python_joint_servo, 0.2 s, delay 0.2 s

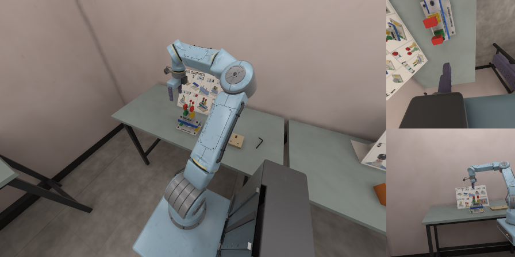R joints -75 -46 -94 90 -77 102 132, 327 -422 305, 5 0 -100, 3 100 0, 72. Torso joints 556. Camera -24 113 684, 31 -61 -73, -89 -45 0
arm.servo_j([-1.301, -0.804, -1.644, 1.572, -1.338, 1.778, 2.297])
arm.gripper.move(0.072)
torso.move(0.556)

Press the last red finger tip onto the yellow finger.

finish()
